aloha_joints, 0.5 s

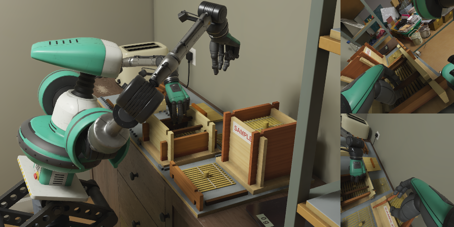R joints 10 133 44 83 140 -82 -8, 497 -248 380, -1 0 -100, 82 57 0, 31, tips 15 24 124, 24 70 125, 6 69 125, -10 40 66, -21 39 59. L joints 116 40 -79 110 116 -65 -24, 452 -22 116, 0 -6 -100, 7 100 -6, 7, tips 15 -35 124, 22 -58 125, 6 -57 125, -10 -40 63, -21 -40 57. Torso joints 99. Base. Camera -234 -1419 842, 39 82 -41, 90 -43 0
[2.028, 0.698, -1.376, 1.919, 2.021, -1.132, -0.420, 0.08, 0.015, -0.035, 0.124, 0.022, -0.058, 0.125, 0.006, -0.057, 0.125, -0.010, -0.040, 0.063, -0.021, -0.040, 0.057, 0.182, 2.318, 0.775, 1.443, 2.450, -1.431, -0.142, 0.32, 0.015, 0.024, 0.124, 0.024, 0.070, 0.125, 0.006, 0.069, 0.125, -0.010, 0.040, 0.066, -0.021, 0.039, 0.059, 0.099, 0.000, 0.000, 0.000]

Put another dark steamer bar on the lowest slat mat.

[2.029, 0.698, -1.376, 1.919, 2.021, -1.132, -0.419, 0.13, 0.015, -0.032, 0.124, 0.022, -0.061, 0.126, 0.006, -0.059, 0.125, -0.010, -0.040, 0.063, -0.021, -0.040, 0.057, 0.182, 2.318, 0.775, 1.443, 2.450, -1.431, -0.142, 0.32, 0.015, 0.024, 0.124, 0.024, 0.070, 0.125, 0.006, 0.069, 0.125, -0.010, 0.040, 0.065, -0.021, 0.039, 0.059, 0.099, 0.000, 0.000, 0.000]
